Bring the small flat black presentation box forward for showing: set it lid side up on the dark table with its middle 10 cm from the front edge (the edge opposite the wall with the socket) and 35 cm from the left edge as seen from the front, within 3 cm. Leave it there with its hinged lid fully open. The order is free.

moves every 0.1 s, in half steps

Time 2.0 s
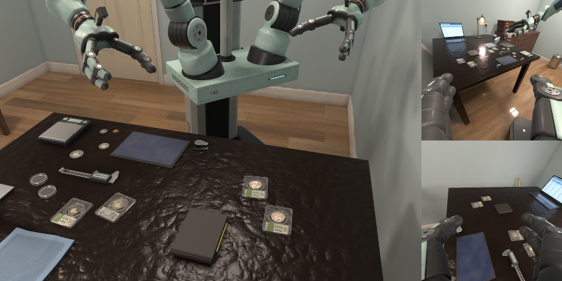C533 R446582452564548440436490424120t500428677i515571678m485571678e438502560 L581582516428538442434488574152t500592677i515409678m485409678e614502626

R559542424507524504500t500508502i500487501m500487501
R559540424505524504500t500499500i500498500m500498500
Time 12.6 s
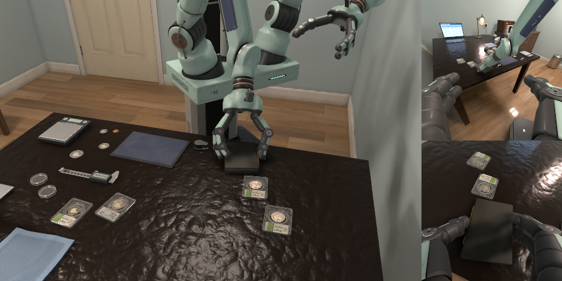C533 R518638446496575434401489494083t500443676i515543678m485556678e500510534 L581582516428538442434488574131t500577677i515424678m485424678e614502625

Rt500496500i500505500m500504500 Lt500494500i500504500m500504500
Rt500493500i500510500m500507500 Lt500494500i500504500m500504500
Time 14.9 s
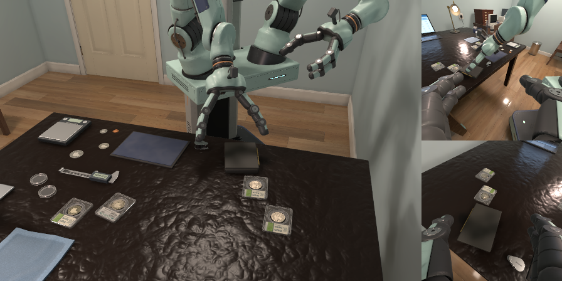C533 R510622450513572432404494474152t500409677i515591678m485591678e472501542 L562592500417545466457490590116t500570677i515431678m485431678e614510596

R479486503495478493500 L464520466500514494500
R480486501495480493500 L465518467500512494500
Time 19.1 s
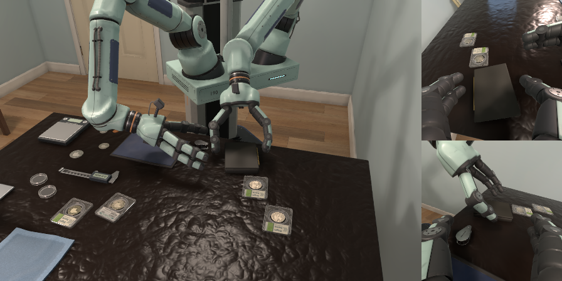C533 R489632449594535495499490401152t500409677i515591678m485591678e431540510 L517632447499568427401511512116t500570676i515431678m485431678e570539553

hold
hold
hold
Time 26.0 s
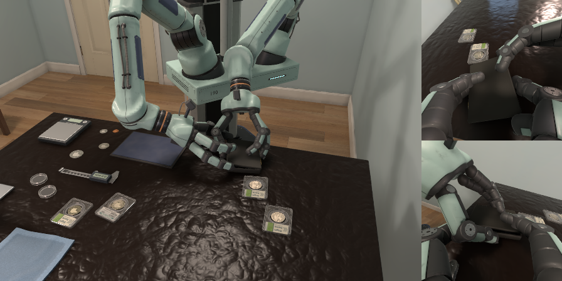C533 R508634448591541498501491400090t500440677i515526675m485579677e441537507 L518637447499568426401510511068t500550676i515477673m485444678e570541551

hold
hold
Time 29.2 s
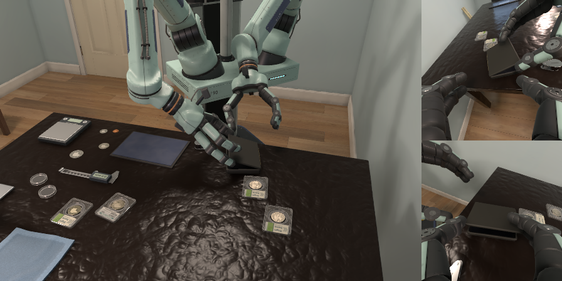C533 R510630448575566498504492400100t500436676i515541677m485576677e450525513 L528631472503556417402520509104t500563676i515439678m485435678e577525563

R518470500500500540500 L490512481484500494500m500503500
R520474499500500537500 L493504475488500495500m500503500
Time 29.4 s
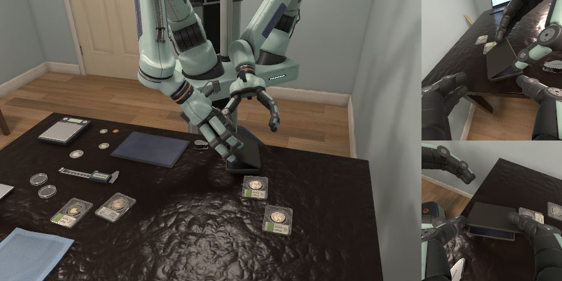C533 R511627448565576498505493400100t500436676i515541677m485576677e455520517 L527632470504552414403522508103t500563676i515439678m485436678e574528560

R517480499501500530500 L496500475
R513486501500500521500 L499500477497500500500
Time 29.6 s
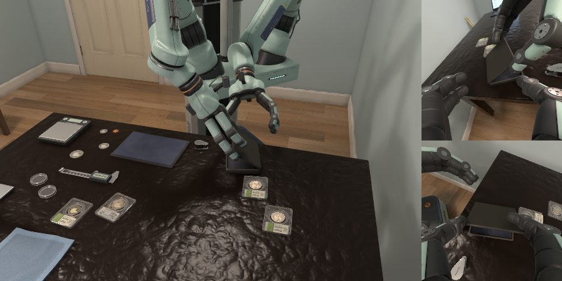C533 R513626448558582498505494400100t500436676i515541677m485576677e460517520 L526632467505550414403523508103t500563676i515439678m485437678e573530559

R510494501500500516500e546486508 L500502482
R510496501501500514500e563488507 L502500483
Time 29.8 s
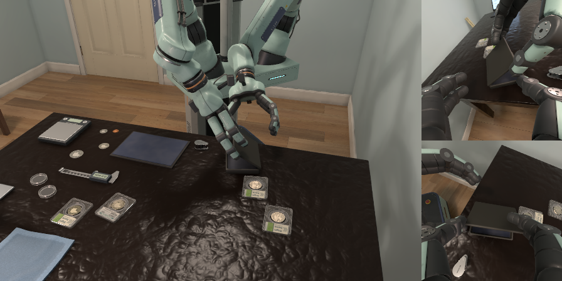C533 R513625448553585498505494400100t500436676i515541677m485576677e464515521 L526632465505550413403523508103t500563676i515439678m485438678e573531558

R510492501501500511500e571488510 L500500484
R509494502501500511500e579492510 L499504483
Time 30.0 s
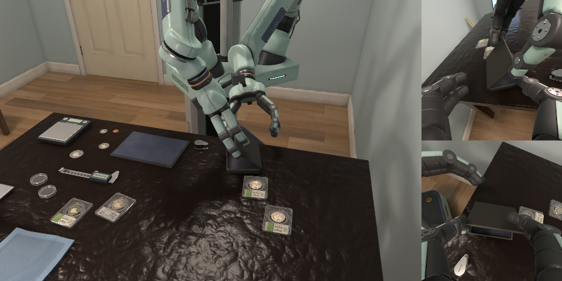C533 R514624448550587498506495400100t500436676i515541677m485576677e472514522 L526632463505550413403523508103t500563676i515439678m485438678e573532557

R508492499499498513500e584494513 L499510480
R510492498499498513500e577496512 L499514486
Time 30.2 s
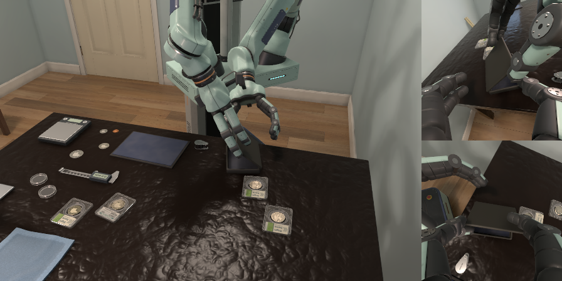C533 R515624448546589498507495400100t500436676i515541677m485576677e480513523 L526634461505550413403523508103t500563676i515439678m485438678e572533556

R507492498499500510500e562500512 L500514494
R510490501e552502511 L500510500
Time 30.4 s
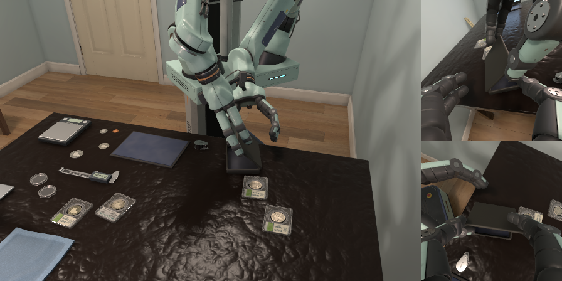C533 R516623448543590498506495400099t500436676i515541677m485576677e487513524 L526634461504549413403522508101t500562676i515439678m485438678e572534556

R518486500500500503500e550502512 L502510501
R530480499501500498500e536502510
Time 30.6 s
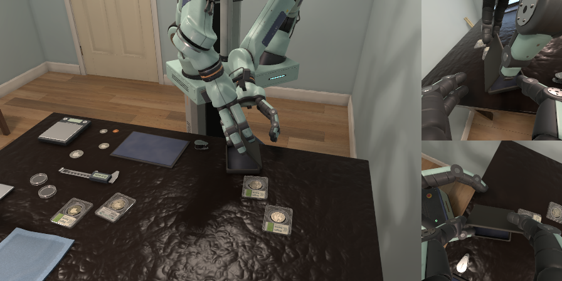C533 R518621448543590498507495400099t500436676i515541677m485576677e493513526 L526634461504549413403521508101t500562676i515439678m485438678e573534555

R535478499499500492500e513500506 Lt500502501
R541482499499500486500e497498500
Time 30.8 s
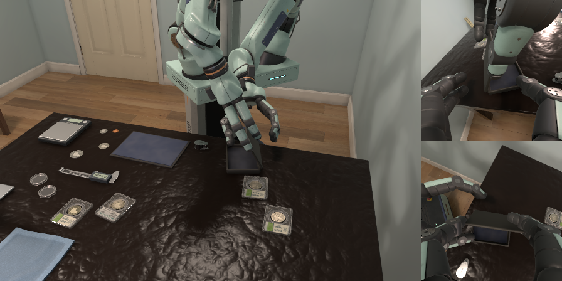C533 R522619448546589498506494400100t500436676i515541677m485576677e495513526 L526634461504549413403521508101t500562677i515439678m485438678e573534555

R545486500500500482500e490500496
R547492498500500479500 Lt500503500
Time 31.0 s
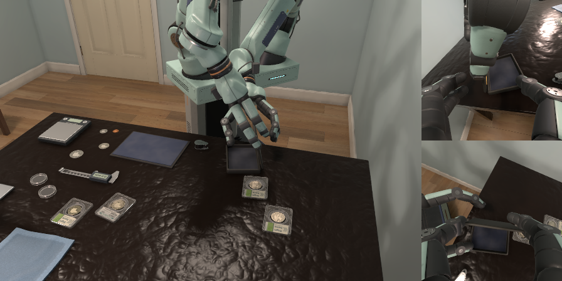C533 R528617448552585498506494400100t500436676i515541677m485576677e494513526 L526634461504549413403521508101t500562677i515439678m485438678e573534555

R544498499500500479500
R535502499499500483500
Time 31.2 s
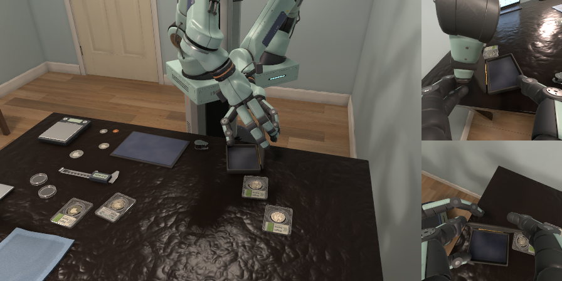C533 R533617448558582498506494400100t500436676i515541677m485576677e493514525 L526634461504549413403521508101t500562677i515439678m485438678e573534555

R527504500501500487500 Lt500503500
R514502499 Lt500504500
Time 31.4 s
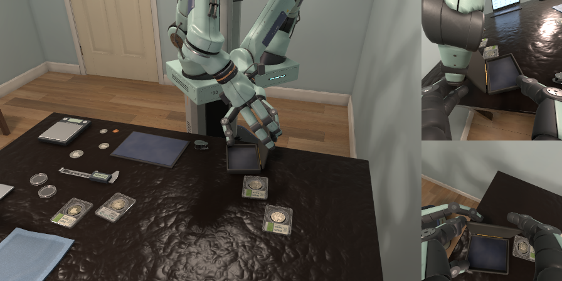C533 R535617448561579498506494400099t500436676i515541677m485576676e492514524 L526634461504549413403521508101t500562677i515439678m485438678e573534555

R506502500500500497500
hold
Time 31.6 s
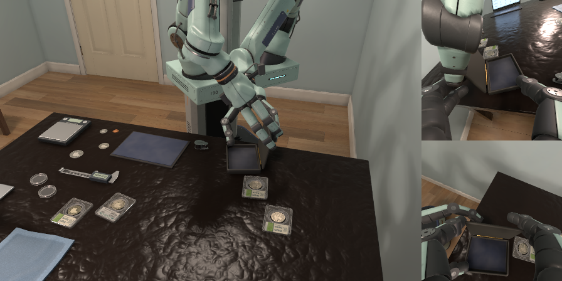C533 R535617448561579498506493400100t500436676i515541677m485576676e492515524 L526634461504549413403521508101t500562677i515439678m485438678e573534555

hold
R504500498t500511501m500482503
R507502498t500505500m500492501 Lt500504499
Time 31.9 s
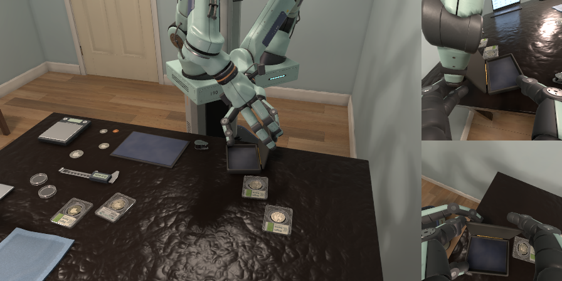C533 R535617447561579498506493400100t500436676i515541677m485576677e492515524 L526634461504549413403521508101t500562677i515439678m485438678e573534555

R508502499t500501500m500501500
R508502499t500499500i500501500 L502508501501500496500t500505499
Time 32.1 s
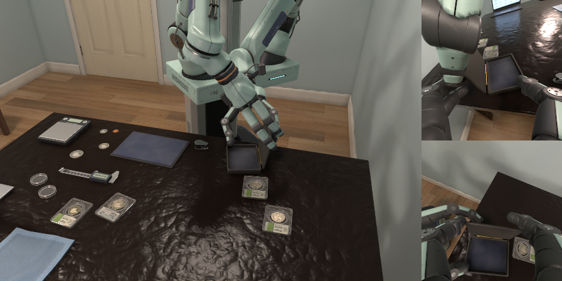C533 R536618447561579498506493400101t500435676i515541677m485577676e492515524 L526634461504549413403521508101t500562676i515439678m485438678e573535555

R507500501m500501500 L500508503
R503496500t500499500i500502500
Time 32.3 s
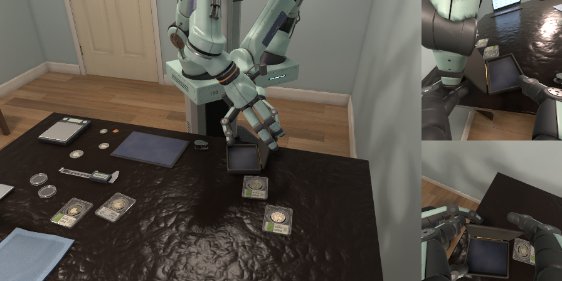C533 R537618448561579498506493400103t500434676i515541677m485578676e493515524 L526634461504549413403521508103t500563676i515438678m485438678e573534555

R503486500500500497500t500498500i500503500m500502500 Lt500504500
R503474500500500494500t500495500i500507500m500505500 L499506502
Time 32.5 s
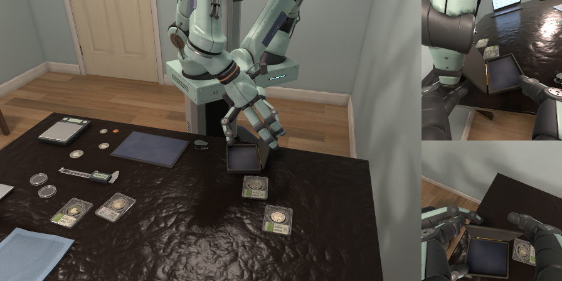C533 R537616448562579498506493400104t500434676i515542677m485579676e492514524 L526634461504549413403521507103t500563676i515438678m485438678e573534555

R498460499499502492500t500492500i500514500m500507501 L499494502
R490450499499502489500t500492500i500519500m500507501 L500478506
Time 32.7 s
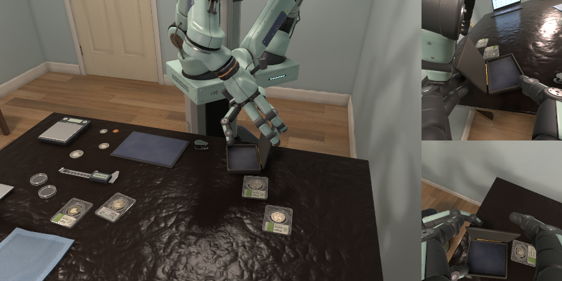C533 R537612447564577498505493400113t500430676i515548678m485583676e490513525 L526634461504550413403522508104t500564676i515438678m485438678e573534556

R465446501501500487500t500491500i500522500m500507501 L504456522503500497500
R435452501501500490500t500491500i500523500m500505501 L507440543504500498500t500498501
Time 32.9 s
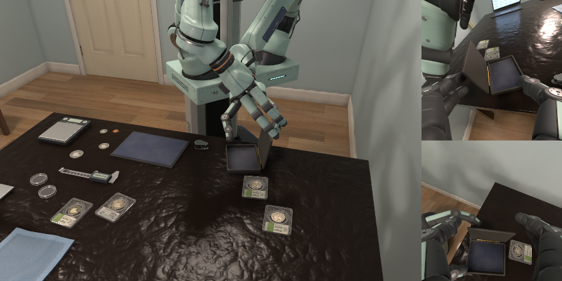C533 R534606447568574498504493400128t500424676i515561678m485588677e486511527 L527630463505550414403522508106t500567676i515438678m485438678e573530559

R411464502501500493500t500492501i500521500 L504438559511500499500t500497501
R404476503500500494500t500494501i500515500 L503446566520500499500t500497500
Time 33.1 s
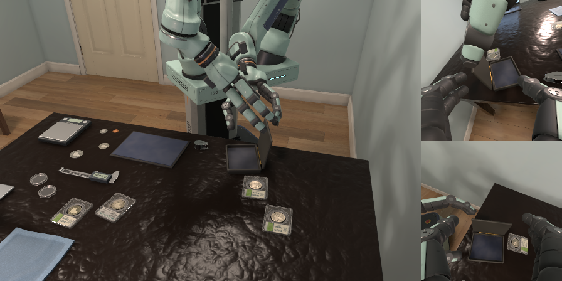C533 R525602448570572497504493400143t500418676i515576678m485591677e479510528 L527623469504553415403522509104t500565677i515438678m485438678e575523565

R408484502t500497500 L500454561525498498500e512442562
R416488501 L495462551528498498500
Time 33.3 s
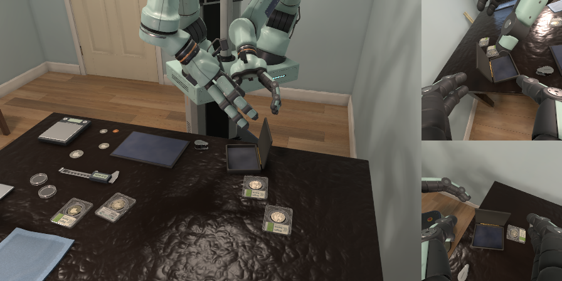C533 R515600448571571497504492400149t500416677i515583678m485591678e474509528 L527618476505560420403522511103t500563677i515438678m485438678e576517572

R436494500 L492474536525500498500
R456498501 L494484522518500500500
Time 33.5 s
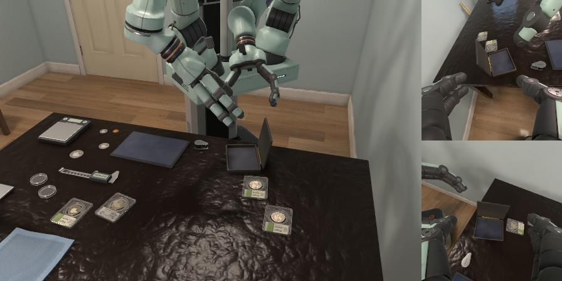C533 R507599448571571497504492400149t500416677i515584678m485591678e471509528 L526615480505567426403522513103t500563676i515438678m485438678e577513576

R479500500 L496494510510500501500
L500498503
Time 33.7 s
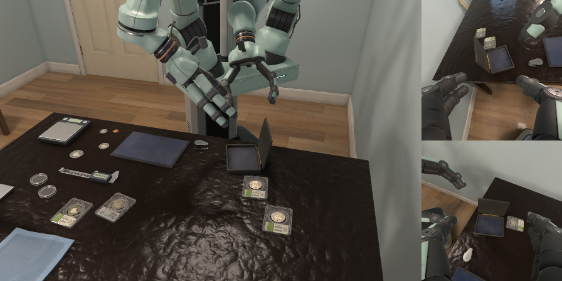C533 R504599448571571497504492400149t500416677i515584678m485591678e470510528 L526614482505570429403521514103t500563676i515438678m485438678e577512577

hold
Rm500499500
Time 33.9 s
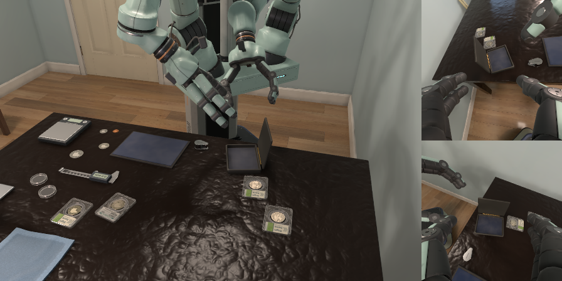C533 R504599448571571497504492400149t500416677i515584678m485591678e470510528 L526614482505570429403521514103t500563676i515438678m485438678e577512577

Rm500498500
Rm500498500
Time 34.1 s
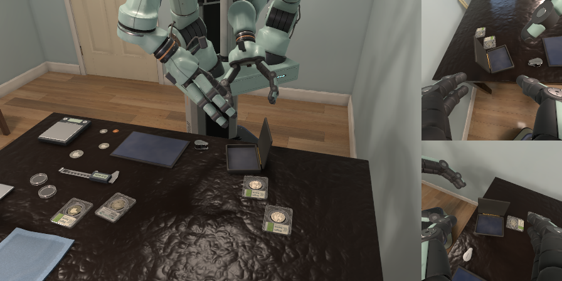C533 R504599448571571497504492400149t500415676i515584678m485590678e470510528 L526614482505570429403521514103t500563676i515438678m485438678e577512577

Rm500498500
Rm500498500
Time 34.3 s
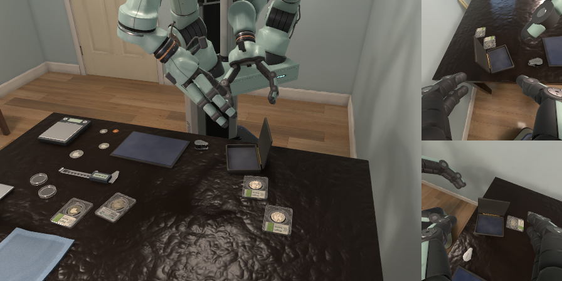C533 R505599448571571497504492400148t500415676i515584678m485588678e470510528 L526614482505570429403521514103t500563676i515438678m485438678e577512577

Rm500497500
Rm500497500
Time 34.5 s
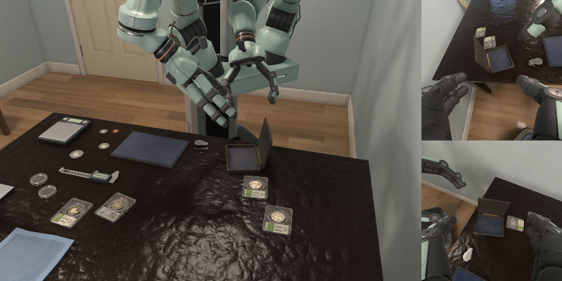C533 R505599448571571497504492400147t500415676i515584678m485586678e470510528 L526614482505570429403521514103t500563676i515438678m485438678e577512577

Rm500497500
done
